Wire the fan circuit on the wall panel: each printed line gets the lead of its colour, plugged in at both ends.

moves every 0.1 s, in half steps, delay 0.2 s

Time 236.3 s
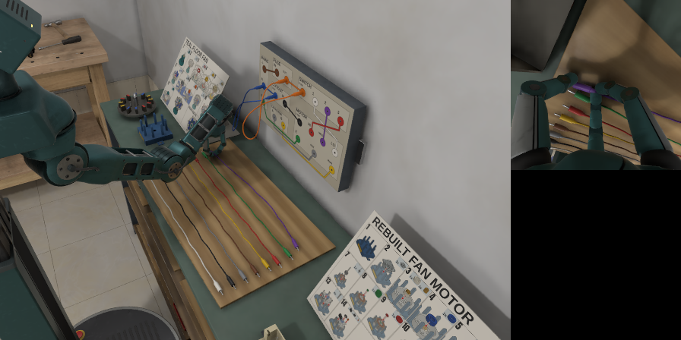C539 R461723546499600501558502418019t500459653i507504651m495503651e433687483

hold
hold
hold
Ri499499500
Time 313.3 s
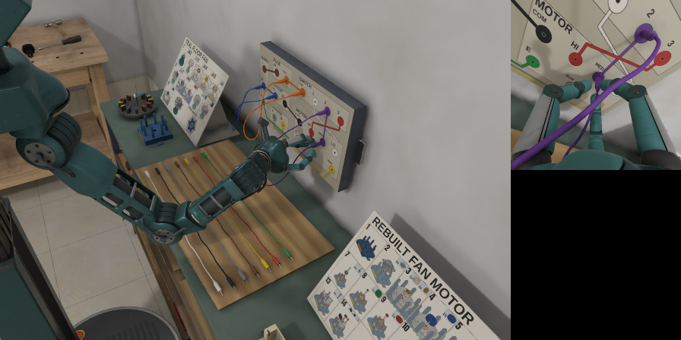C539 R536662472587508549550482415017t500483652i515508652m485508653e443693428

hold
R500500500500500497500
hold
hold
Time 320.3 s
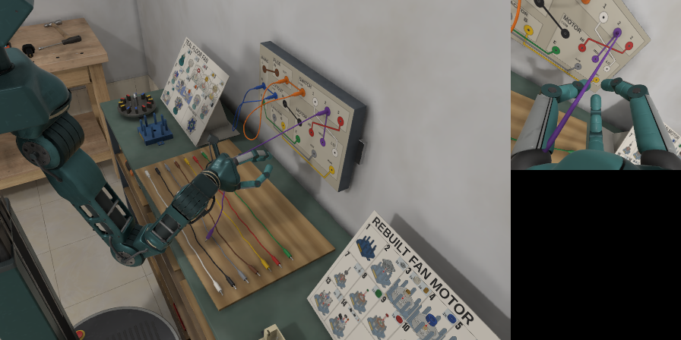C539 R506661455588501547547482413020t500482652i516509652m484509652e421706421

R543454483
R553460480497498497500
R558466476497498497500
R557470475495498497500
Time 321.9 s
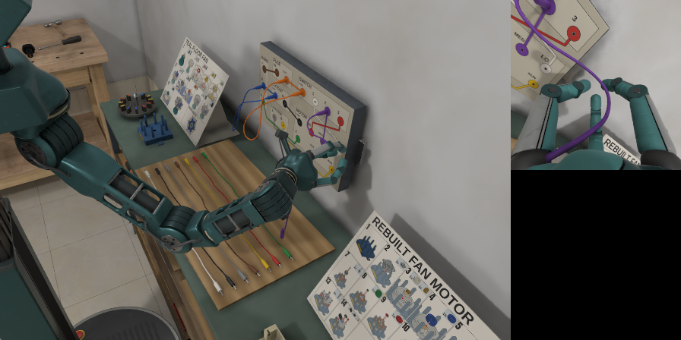C539 R550643437585500552550470419020t500482652i516509652m484509652e457675408

R523506507t500500501
R508502504
R500500500500500500500
R498500501
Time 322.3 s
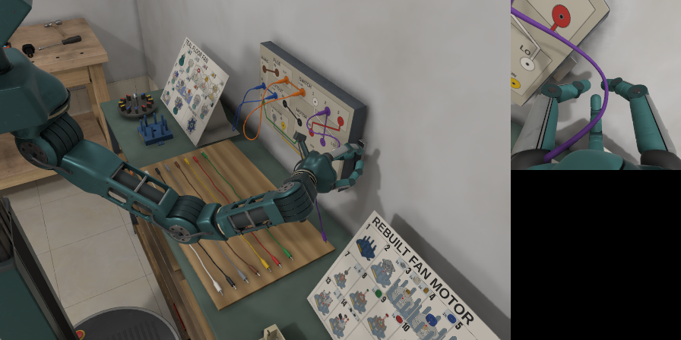C539 R559644438585500553550469419020t500482652i516509652m484509652e461668408

hold
hold
hold
hold
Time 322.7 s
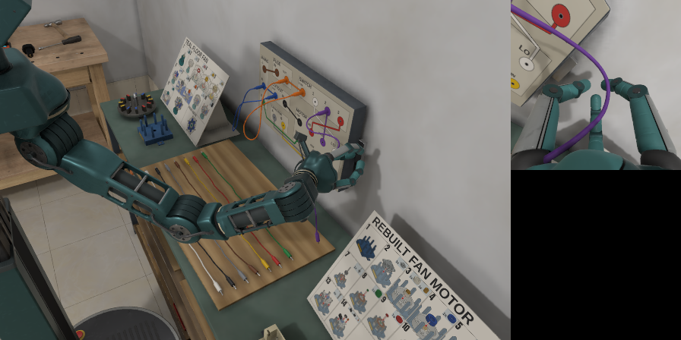C539 R559644438585500553550469419020t500482653i516509652m484509652e462668409

hold
hold
hold
hold
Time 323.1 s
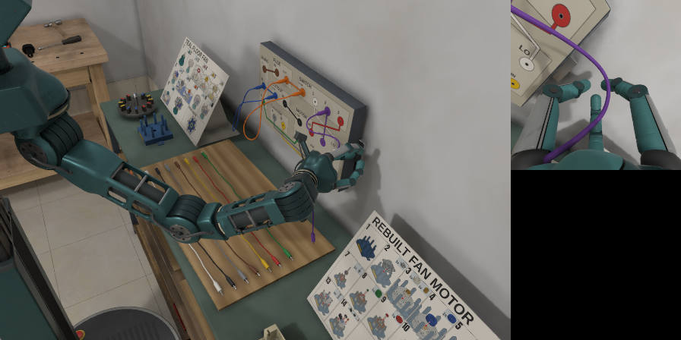C539 R559644438585500553550469419020t500482653i516509652m484509652e461668409

Rt500500499
hold
hold
hold
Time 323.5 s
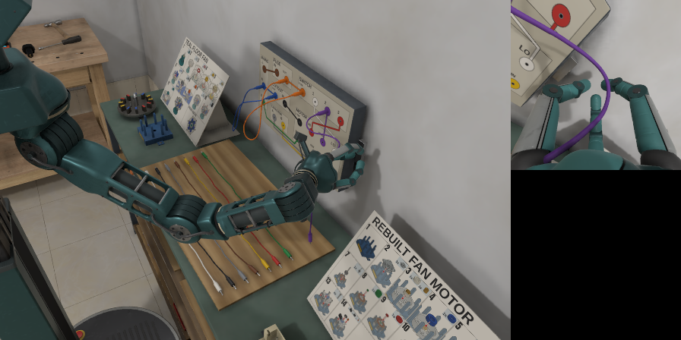C539 R559644438585500553550469419020t500482653i516509652m484509652e461668409

R500500500
Rt500500501
hold
hold
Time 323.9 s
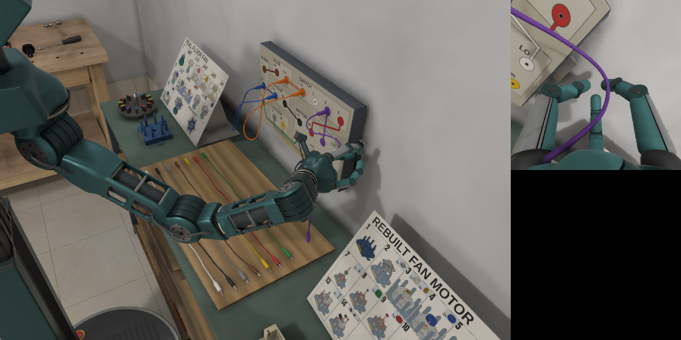C539 R559644438585500553550469419020t500482652i516509652m484509652e461668409

hold
hold
hold
hold
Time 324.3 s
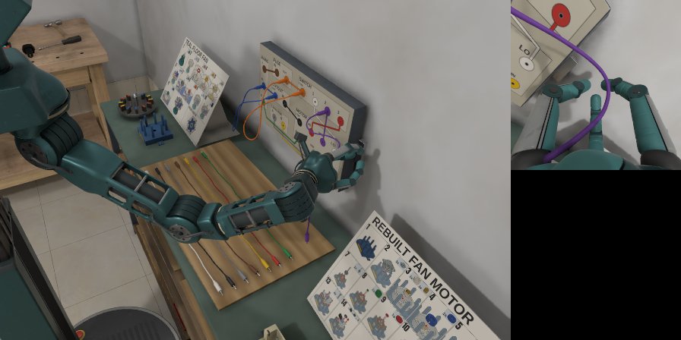C539 R559644438585500553550469419020t500482653i516509652m484509652e461668409

hold
hold
hold
R500516500
R500532500t500500499
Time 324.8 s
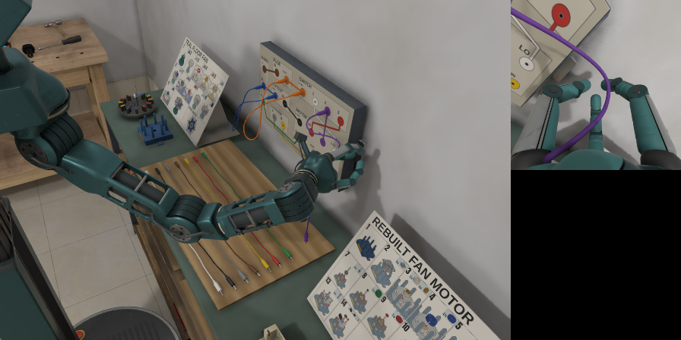C539 R559644438585500553550469419020t500482653i516509652m484509652e462668409

R500544500
R498546501500500497500
R493550508499500498500
R490546516496500498500
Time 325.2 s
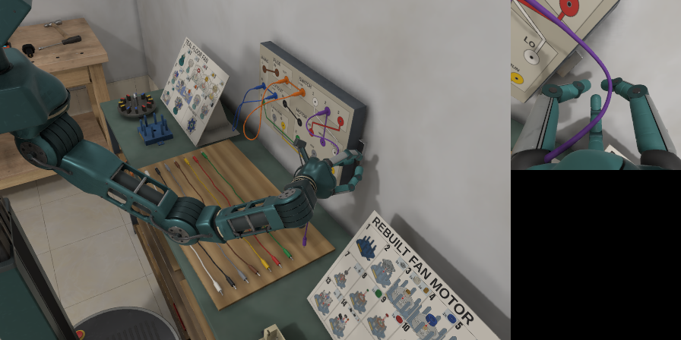C539 R559650438585500553550469419020t500482652i516509652m484509652e460670409

R488544523496500498500t500500501
R485542525496500498500
R484540528495500497500
R483536529
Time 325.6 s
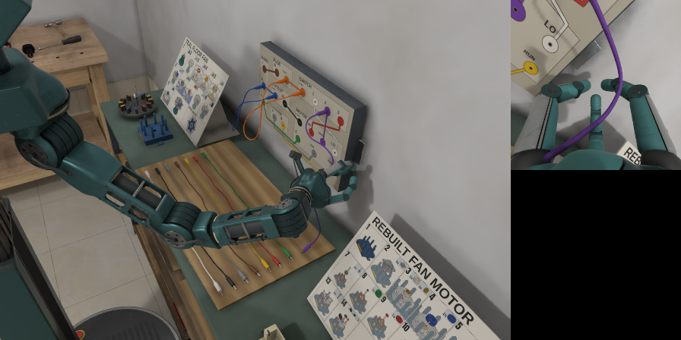C539 R557660441585500553550466420020t500482652i516509652m484509652e457676411

R483534527496500498500
R486528521496500498500
R493516513497500497500
Rt500499500
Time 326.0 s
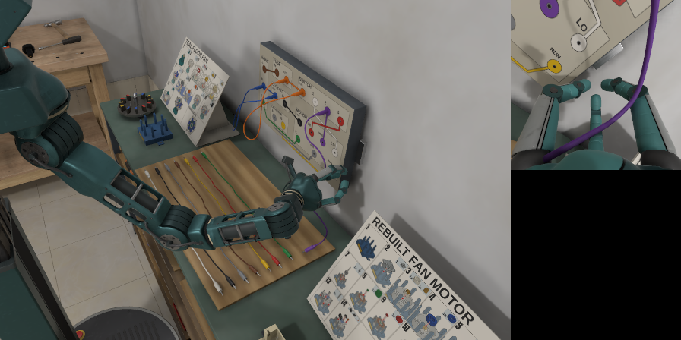C539 R554668447585500553549463421020t500482653i516509652m484509652e452683415

hold
hold
hold
Rt500500499
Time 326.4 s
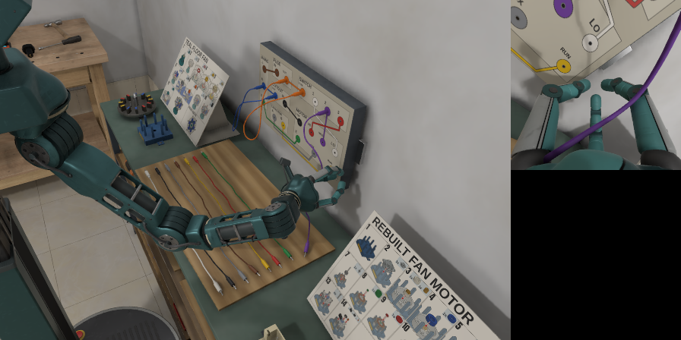C539 R553670449585499553549462421020t500481653i516509652m484509652e451684416

hold
Rt500501500
hold
hold
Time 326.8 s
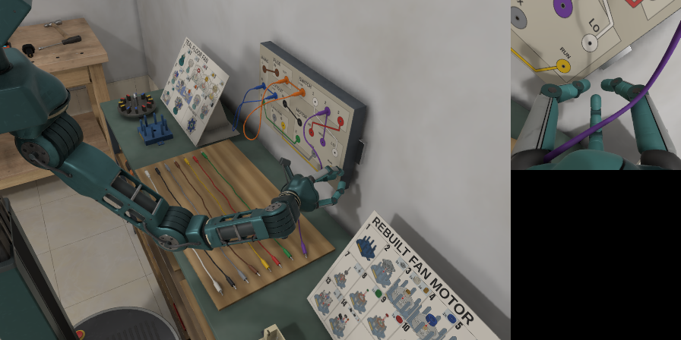C539 R553670449585500553549462422020t500481652i516509652m484509652e451684416

hold
hold
hold
hold
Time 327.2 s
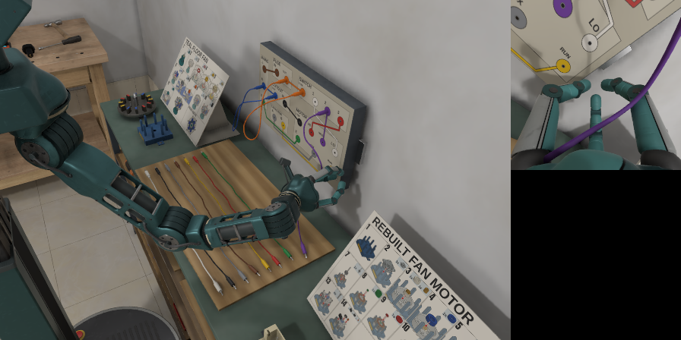C539 R553670449585500553549462422020t500482653i516509652m484509652e451684416

R493506508t500505500i496497500m504497500
R484512515499500498500
R476518522t500505500i495497500m505497500
R473520524497500500500t500505500i495497500m505497500
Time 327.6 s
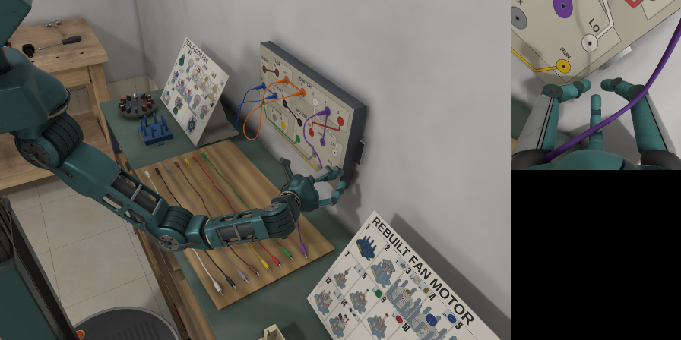C539 R553670449585500553549462422018t500483653i515509653m485509653e451685416

R473522527496500498500t500504498i495497497m505497497
R473522527t500508496i490494494m510494494
R475522526497500497500t500511495i487492492m513492492
R475520526t500509496
